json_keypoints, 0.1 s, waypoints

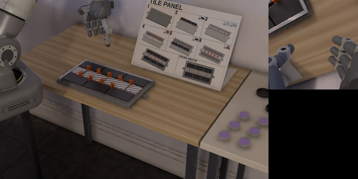R 597 270 105, -1 2 -100, 12 99 2, 94, tips 0 -62 176, 30 55 178, 0 56 178, -30 56 178. Base. Camera -239 -1129 906, 49 67 -56, 80 -60 -2
{"arm": {"points": [598.1, 267.0, 225.1, 590.2, 213.2, 103.9, 604.1, 326.3, 106.4], "thumb": [0.0, -61.6, 176.0], "index": [30.3, 55.4, 177.9], "middle": [0.0, 55.6, 178.0], "ring": [-30.3, 56.2, 178.1]}, "base": [0.0, 0.0, 0.000]}

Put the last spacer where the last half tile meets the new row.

{"arm": {"points": [648.8, 346.9, 224.7, 663.8, 295.1, 104.4, 633.4, 400.1, 105.0], "thumb": [0.0, -57.3, 175.7], "index": [30.3, 55.0, 177.9], "middle": [0.0, 54.4, 178.0], "ring": [-30.3, 54.9, 178.1]}}
